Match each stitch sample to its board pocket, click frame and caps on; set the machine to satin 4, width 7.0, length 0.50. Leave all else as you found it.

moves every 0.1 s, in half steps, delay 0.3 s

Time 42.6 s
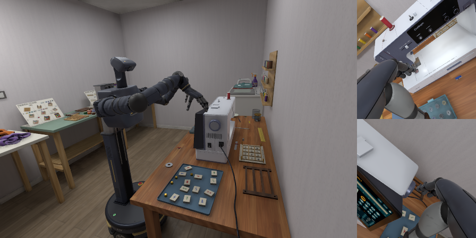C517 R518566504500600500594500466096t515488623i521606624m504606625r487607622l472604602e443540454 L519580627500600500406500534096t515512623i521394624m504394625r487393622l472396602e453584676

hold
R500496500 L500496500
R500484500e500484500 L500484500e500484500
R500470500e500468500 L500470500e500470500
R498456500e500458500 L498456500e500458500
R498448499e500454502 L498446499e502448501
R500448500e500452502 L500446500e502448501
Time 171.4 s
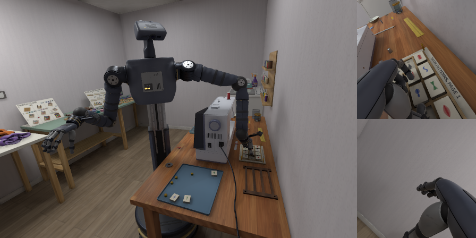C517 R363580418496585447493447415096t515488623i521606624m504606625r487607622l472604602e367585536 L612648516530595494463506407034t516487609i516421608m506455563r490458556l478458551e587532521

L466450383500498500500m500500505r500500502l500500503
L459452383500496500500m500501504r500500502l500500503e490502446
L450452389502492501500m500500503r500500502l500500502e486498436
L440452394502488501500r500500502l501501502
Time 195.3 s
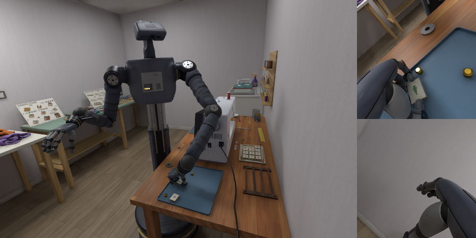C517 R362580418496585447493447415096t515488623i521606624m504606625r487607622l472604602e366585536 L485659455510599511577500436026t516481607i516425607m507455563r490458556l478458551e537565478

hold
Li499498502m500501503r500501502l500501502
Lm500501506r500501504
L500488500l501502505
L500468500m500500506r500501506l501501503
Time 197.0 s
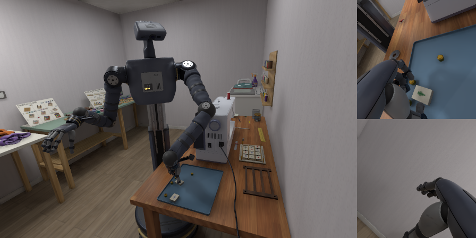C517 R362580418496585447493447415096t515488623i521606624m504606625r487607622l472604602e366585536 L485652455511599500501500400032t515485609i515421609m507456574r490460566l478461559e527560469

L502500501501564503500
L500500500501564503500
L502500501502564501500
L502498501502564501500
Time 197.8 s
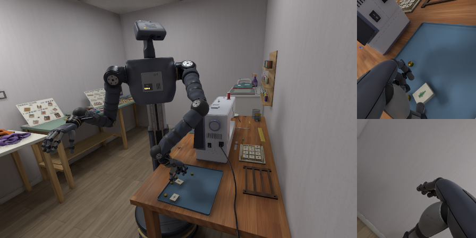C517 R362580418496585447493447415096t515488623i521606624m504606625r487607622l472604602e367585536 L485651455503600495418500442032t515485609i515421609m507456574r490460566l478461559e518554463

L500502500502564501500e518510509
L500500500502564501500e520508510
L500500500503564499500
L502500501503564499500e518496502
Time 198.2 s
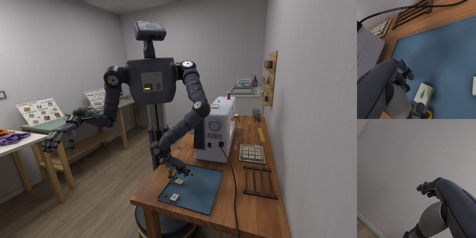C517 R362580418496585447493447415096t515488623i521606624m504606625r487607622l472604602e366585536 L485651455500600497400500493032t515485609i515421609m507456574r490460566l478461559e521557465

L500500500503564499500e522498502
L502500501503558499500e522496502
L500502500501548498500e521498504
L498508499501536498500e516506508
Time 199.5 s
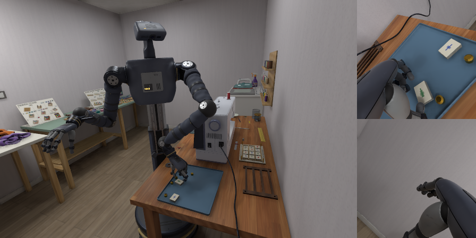C517 R362580418496585447493447415096t515488623i521606624m504606625r487607622l472604602e366585536 L485653455501600500423500564032t515485609i515421609m507456574r490460566l478461559e528557467

L500510500
L500504500
hold
hold
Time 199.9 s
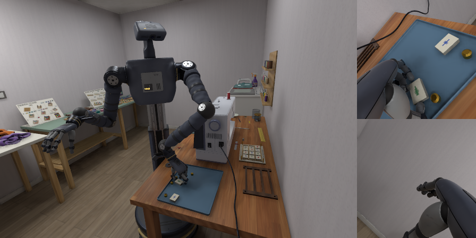C517 R362580418496585447493447415096t515488623i521606624m504606625r487607622l472604602e366585536 L485658455500600500423500564032t515485609i515421609m507456574r490460566l478461559e526559468

Lt501496498i501504498
hold
Lt501496498i501504499
Lt501495499i501504500
Lt500498499i500503499
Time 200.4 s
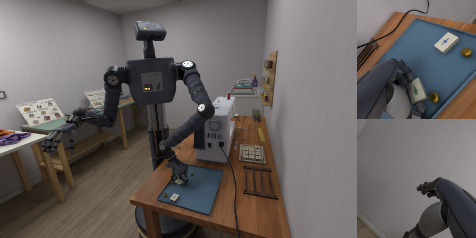C517 R362580418496585447493447415096t515488623i521606624m504606625r487607622l472604602e366585536 L485659455500600500423500564028t516483607i516424608m507456574r490460566l478461559e526560469

Lt500495499i500505498m500500497r500500497l501499498
Lt500493498i501508497
Li501507498m500500497r500500497l501499497
L500488500t501492499i501508498m500500497r500500497
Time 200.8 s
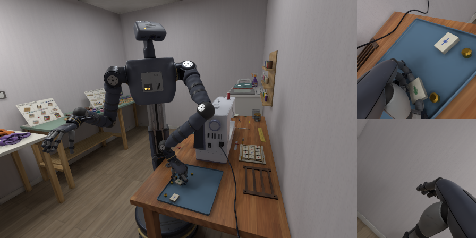C517 R362580418496585447493447415096t515488623i521606624m504606625r487607622l472604602e366585536 L485659455500600500423500564025t516481606i516426608m507456574r490460566l478461559e526560469

L500464500m500500497l500500498
L516442501500492500500m500500497r500500497l500500498
L543428499502476501500m500500497l500500498
L575426498502462504500t500492498m500500497r499500497l500499498
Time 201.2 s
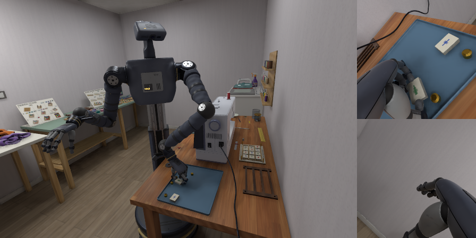C517 R362580418496585447493447415096t515488623i521606624m504606625r487607622l472604602e366585536 L485655455500600500423500564024t516480607i516426607m507456569r491460561l479460555e527558467

L600430496502450504500
L614436497502442504500m500500497r500499498l500499498
L616436497502440504500
L615436498501442503500
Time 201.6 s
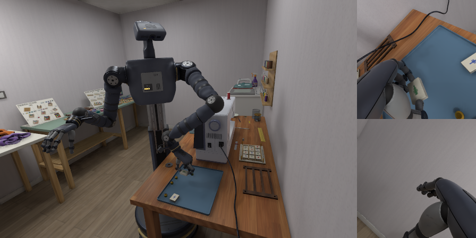C517 R362580418496585447493447415096t515488623i521606624m504606625r487607622l472604602e366585536 L499640454498600501410498543024t516480607i516426607m507456566r490460558l479459553e543548468

L614436497501442503500t501492498m500499499r500499499l500499499
L614438497501440503500
L615436495501440503500
L615436498501442503500r499499499
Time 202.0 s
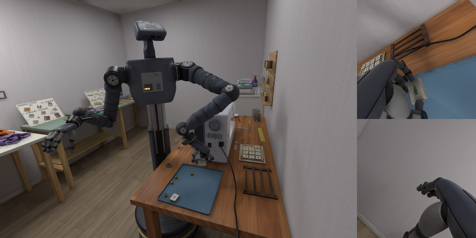C517 R362580418496585447493447415096t515488623i521606624m504606625r487607622l472604602e366585536 L524627454495600499400495501025t516480607i516426607m507456563r490459557l478459551e564537478

L615436498500442504500
L617442504498440503500
L617450514498438503500
L615470536499440502500
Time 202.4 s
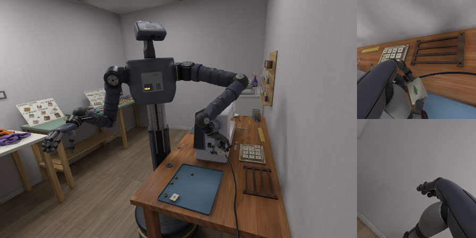C517 R362580418496585447493447415096t515488623i521606624m504606625r487607622l472604602e366585536 L548613454492600496410492458025t516480607i516426607m507455563r490458556l478458551e579526493

L607494559499444502500
L596520581499452502500
L581538593497460501500
L569548599497468501500
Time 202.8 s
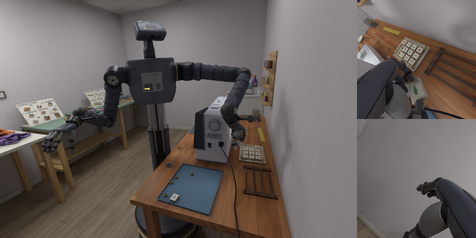C517 R362580418496585447493447415096t515488623i521606624m504606625r487607622l472604602e366585536 L572606461493599492437489423025t516480607i516426607m507455563r490458556l478458551e587520510

L564552601499474502500
L561552604500480500500
L559552605500486500500
L557552603500492500500
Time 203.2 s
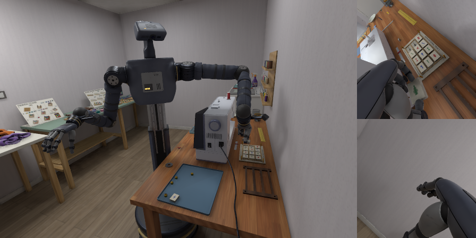C517 R362580418496585447493447415096t515488623i521606624m504606625r487607622l472604602e366585536 L588616481494599488458487410025t516480607i516426607m507455563r490458556l478458551e590519526

L556552605
L555552607
L555552607
L556552605
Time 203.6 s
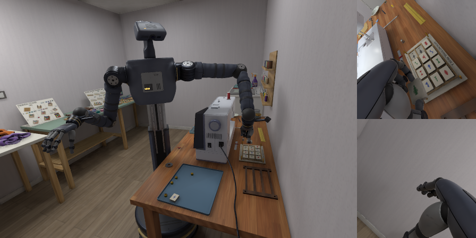C517 R362580418496585447493447415096t515488623i521606624m504606625r487607622l472604602e366585536 L600627504495599488465487407025t516480607i516426607m507455563r490458556l478458551e590516537

L556552605
L553552603
L549554594
L537554572
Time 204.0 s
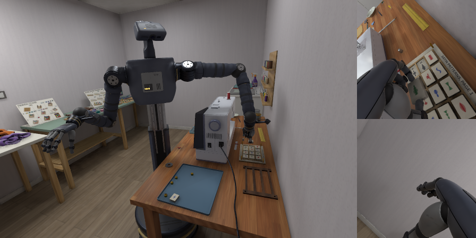C517 R362580418496585447493447415096t515488623i521606624m504606625r487607622l472604602e366585536 L612639526495599488464487407025t516480607i516426607m507455563r490458556l478458551e590516539

L520556539
L507544514
L501522503
hold
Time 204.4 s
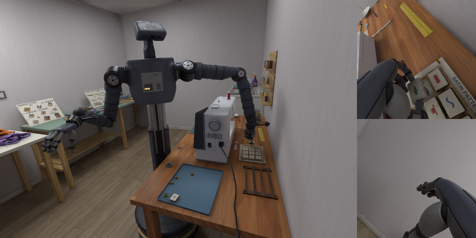C517 R362580418496585447493447415096t515488623i521606624m504606625r487607622l472604602e366585536 L620651542495599488464487408025t516480607i516426607m507455563r490458556l478458551e589525535

hold
hold
hold
hold
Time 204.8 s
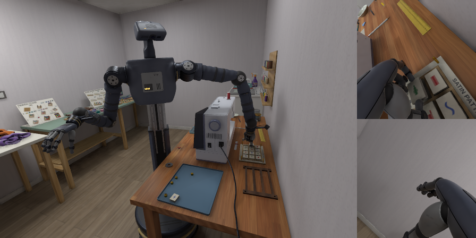C517 R362580418496585447493447415096t515488623i521606624m504606625r487607622l472604602e366585536 L620653542495599488464487408025t516480607i516426607m507455563r490458556l478458551e588527533

hold
hold
L500504500494498491500
L501512498492496483500
L500514500494498487500
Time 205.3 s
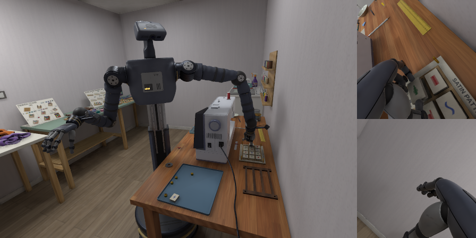C517 R362580418496585447493447415096t515488623i521606624m504606625r487607622l472604602e366585536 L620653542495599488464487407025t516480607i516426607m507455563r490458556l478458551e588527533

L498514499
L498508506
L497506508501500503500
L500504504503502509500
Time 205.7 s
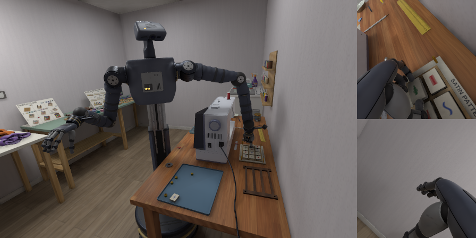C517 R362580418496585447493447415096t515488623i521606624m504606625r487607622l472604602e366585536 L621656542504599484464486408025t516480607i516426607m507455563r490458556l478458551e588529532

L502502501506502516500
L502502501506502513500
L500504500
L500504500499500502500
